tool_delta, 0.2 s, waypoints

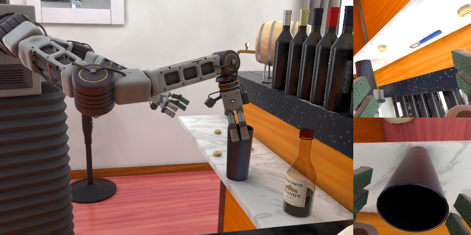R 207 332 1032, 27 96 -4, 12 1 99, 112. L 28 343 1389, 83 43 -36, 40 -1 92, 112. Camera 1290, 1 26 96, 100 -2 0

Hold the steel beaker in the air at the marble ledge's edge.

R501500504 L500500500
